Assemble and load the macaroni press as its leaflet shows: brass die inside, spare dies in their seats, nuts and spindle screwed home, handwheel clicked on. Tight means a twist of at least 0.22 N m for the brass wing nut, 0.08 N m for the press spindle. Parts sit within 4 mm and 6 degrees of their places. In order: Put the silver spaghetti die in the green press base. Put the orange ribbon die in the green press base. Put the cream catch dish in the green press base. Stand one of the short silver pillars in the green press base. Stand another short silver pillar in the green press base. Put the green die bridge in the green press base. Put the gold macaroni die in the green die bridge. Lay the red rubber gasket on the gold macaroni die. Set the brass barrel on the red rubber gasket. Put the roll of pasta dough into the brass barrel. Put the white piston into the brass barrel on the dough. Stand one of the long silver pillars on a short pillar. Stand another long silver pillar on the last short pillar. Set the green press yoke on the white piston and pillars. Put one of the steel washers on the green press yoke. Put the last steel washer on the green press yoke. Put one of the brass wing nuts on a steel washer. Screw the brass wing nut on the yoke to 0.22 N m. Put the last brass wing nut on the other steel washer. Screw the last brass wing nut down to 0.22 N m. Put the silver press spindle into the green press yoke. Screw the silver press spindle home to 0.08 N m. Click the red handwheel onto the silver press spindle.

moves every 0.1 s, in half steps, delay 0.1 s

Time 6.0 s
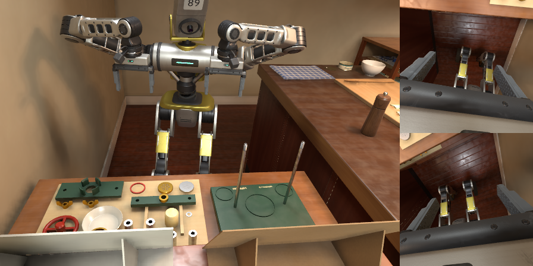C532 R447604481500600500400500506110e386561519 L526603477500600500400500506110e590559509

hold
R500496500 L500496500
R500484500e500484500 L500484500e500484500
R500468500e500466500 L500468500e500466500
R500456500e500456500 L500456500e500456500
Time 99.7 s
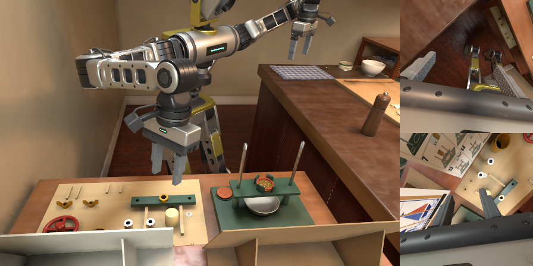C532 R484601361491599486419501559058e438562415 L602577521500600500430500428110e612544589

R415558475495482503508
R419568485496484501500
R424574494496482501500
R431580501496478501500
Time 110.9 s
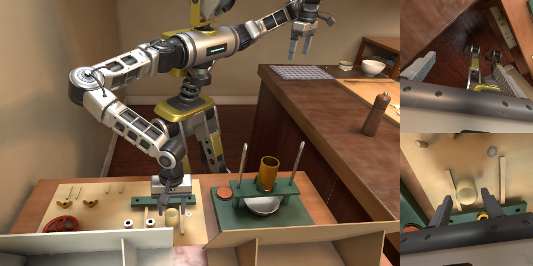C532 R486663392500600500401500490054e428575421 L602577520500600500430500429110e612544589

R500510500
hold
hold
R500500500500500500481
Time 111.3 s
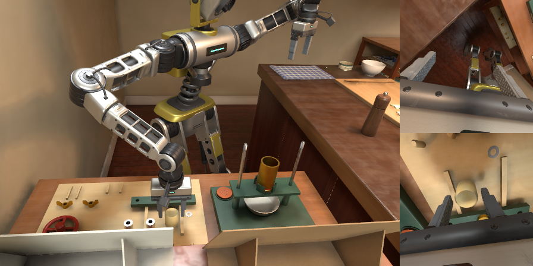C532 R486665392500600500401500490054e429576420 L602577521500600500430500429110e612544589

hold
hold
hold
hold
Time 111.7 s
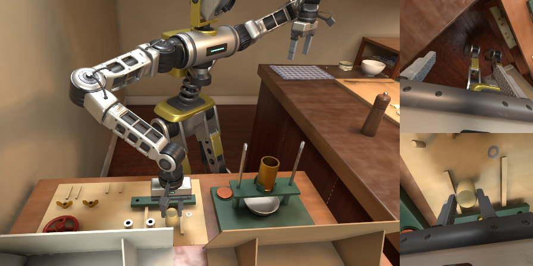C532 R486665392500600500401500490037e429576420 L602577521500600500430500428110e612544589

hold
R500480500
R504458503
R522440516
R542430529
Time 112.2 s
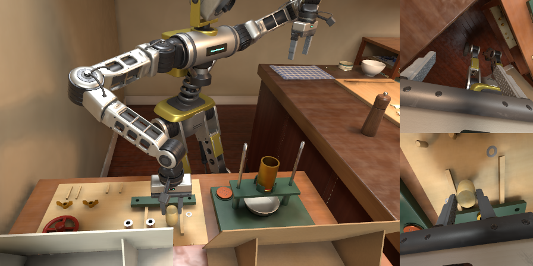C532 R487659393500600500400500490037e427575421 L602577520500600500430500428110e612544589

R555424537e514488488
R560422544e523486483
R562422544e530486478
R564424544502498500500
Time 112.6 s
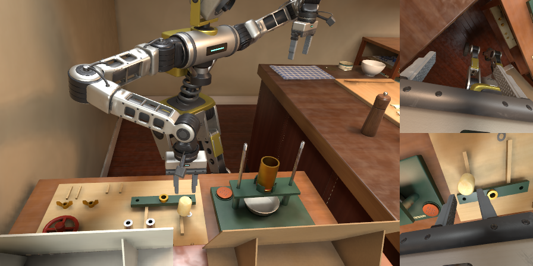C532 R498644400500600500400500490035e430573420 L602577521500600500430500428110e612544589

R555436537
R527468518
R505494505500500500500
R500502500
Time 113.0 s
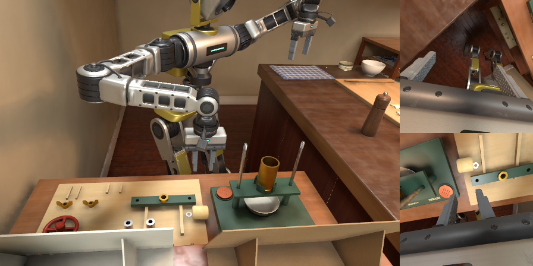C532 R508631408500600500401500489035e437570416 L602577521500600500430500428110e612544589

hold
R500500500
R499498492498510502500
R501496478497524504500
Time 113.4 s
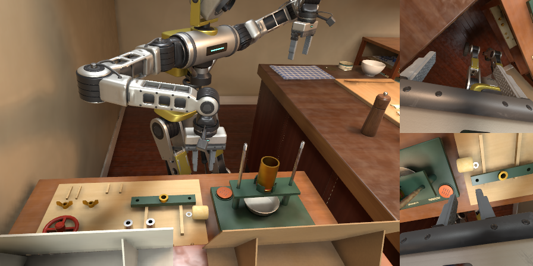C532 R508631408500600500401500489035e437571416 L602577521500600500430500428110e612544589

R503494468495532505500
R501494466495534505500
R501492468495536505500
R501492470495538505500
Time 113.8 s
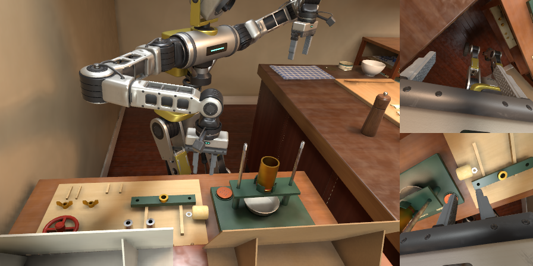C532 R509630402496600497401497511035e439570414 L602577521500600500430500428110e612544589

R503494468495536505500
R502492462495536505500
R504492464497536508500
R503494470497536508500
